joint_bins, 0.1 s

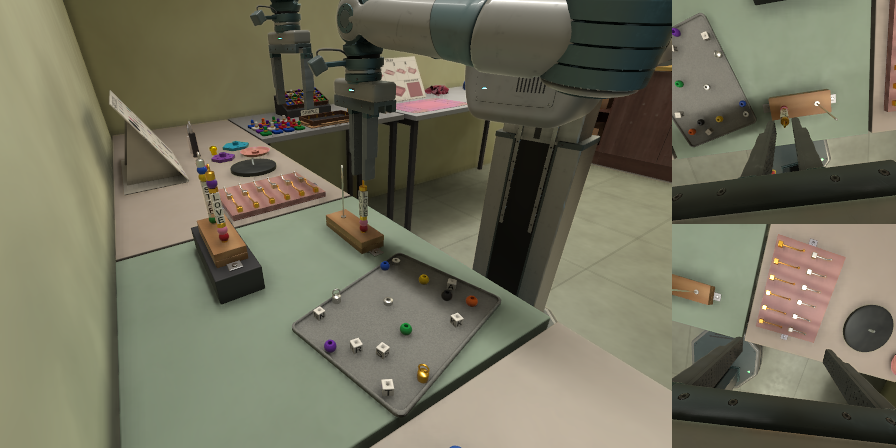R joints -19 126 14 121 116 -67 37, 459 -422 254, 0 0 -100, 0 -100 0, 128. L joints 87 8 -83 99 -92 97 -98, 533 -70 168, 0 0 -100, -14 -99 0, 26. Torso joints 689. Base. Camera 970 408 400, -53 -70 -47, -78 62 -4

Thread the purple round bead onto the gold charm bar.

128 128 128 128 128 128 128 255 127 133 128 124 127 127 120 51 128 128 128 128
